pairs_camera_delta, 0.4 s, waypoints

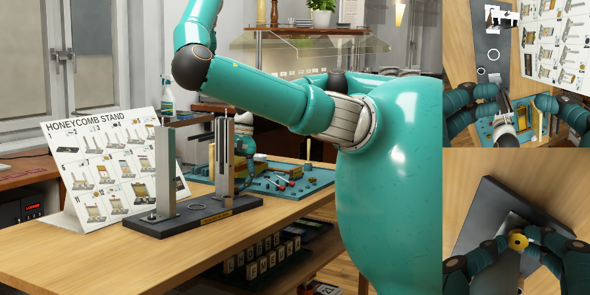R 40 110 1656, -14 99 3, 98 15 -12, 18, tips 0 -18 145, 12 17 146, -12 17 146. L -71 -169 1464, -19 88 43, -70 -43 58, 38, tips 0 28 129, 12 -27 131, -12 -27 131. Base. Camera 480, 0 -98 -19

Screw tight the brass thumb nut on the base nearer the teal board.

R: position x=+1 y=+0 z=+1 rotation rx=-7.9 ry=+52.8 rz=+1.9 grip=-15 thumb thumb_x=+0 thumb_y=+4 thumb_z=-1 index index_x=+0 index_y=-3 index_z=-1 middle middle_x=+0 middle_y=-3 middle_z=-1 | L: position x=+0 y=+0 z=+0 rotation rx=-0.3 ry=+0.2 rz=-0.2 grip=-1 thumb thumb_x=+0 thumb_y=+0 thumb_z=+0 index index_x=+0 index_y=+0 index_z=+0 middle middle_x=+0 middle_y=+0 middle_z=+0 | base forward=+0 left=+0 turn_left=+0.0
